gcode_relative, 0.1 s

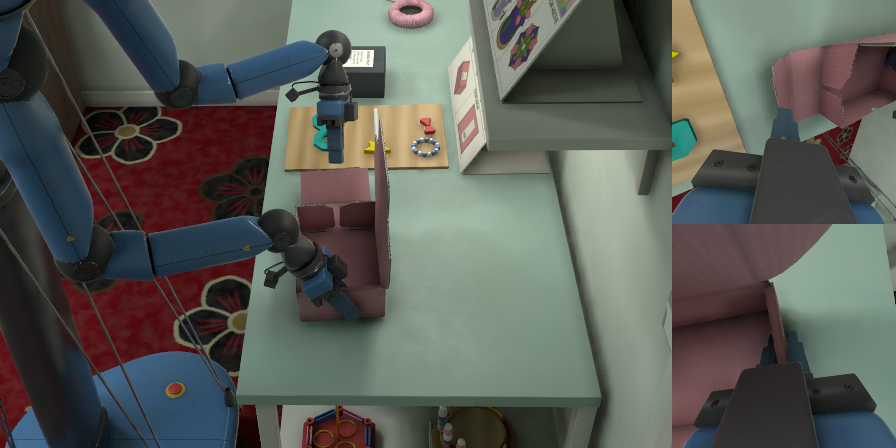R 536 -123 27, 55 -3 -84, 4 -100 6, 15. L 499 253 86, 1 -45 -89, -25 -87 43, 0. Base. Camera 580 -1298 1279, -4 75 -66, 100 3 -3

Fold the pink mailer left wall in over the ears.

T1 G91 G1 X0.0 Y0.0 Z0.0 A0.1 B0.1 C0.1 S7.4
T2 G91 G1 X-0.3 Y5.1 Z-9.1 A-2.2 B2.0 C3.7 S0.0
